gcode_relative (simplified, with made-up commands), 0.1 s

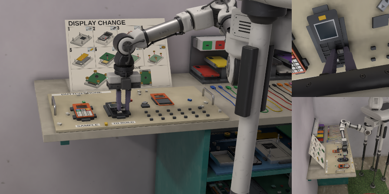R 680 81 35, 0 0 -100, -46 -89 0, 18. Base. Camera -525 1120 633, 68 -65 -33, -68 -73 3

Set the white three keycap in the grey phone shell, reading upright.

G91 G1 X0.0 Y0.0 Z0.0 A0.0 B0.0 C0.0 S29.2
